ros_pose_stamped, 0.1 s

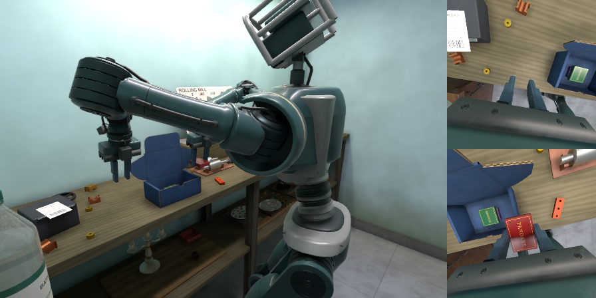R 404 -72 132, 16 -6 -99, -32 -95 0, 49. L 506 221 151, 17 -6 -98, -31 -95 0, 26. Base. Camera -123 724 449, 45 -85 -27, -88 -47 0
right_pose: {position: {x: 0.4036, y: -0.0724, z: 0.1318}, orientation: {x: 0.983, y: -0.163, z: 0.085, w: 0.014}}
right_gripper: {position: 0.0490}
left_pose: {position: {x: 0.5057, y: 0.2211, z: 0.1512}, orientation: {x: 0.984, y: -0.156, z: 0.087, w: 0.015}}
left_gripper: {position: 0.0260}
base: {forward: 0.0000, left: 0.0000, turn_left: 0.000}

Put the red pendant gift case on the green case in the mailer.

right_pose: {position: {x: 0.4087, y: -0.0666, z: 0.1303}, orientation: {x: 0.983, y: -0.163, z: 0.085, w: 0.014}}
right_gripper: {position: 0.0456}
left_pose: {position: {x: 0.5059, y: 0.2212, z: 0.1511}, orientation: {x: 0.984, y: -0.156, z: 0.087, w: 0.015}}
